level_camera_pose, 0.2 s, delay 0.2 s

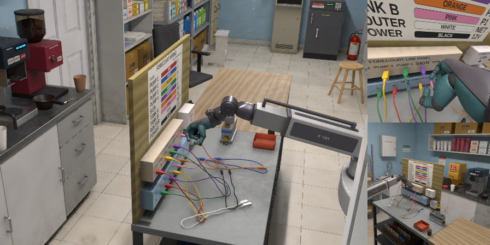R 49 814 1652, -32 88 -35, -65 6 75, 10, tips 17 27 104, 18 68 105, 6 36 87, -8 31 78, -18 32 70. Base. Camera 1028, 1 40 92, 100 -2 0
R512704663468588465435506575010t500500500i500500500m500500500r500500500l500500500 B500500500

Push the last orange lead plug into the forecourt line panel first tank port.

R513704663475589461424507565010m501501500r500500499
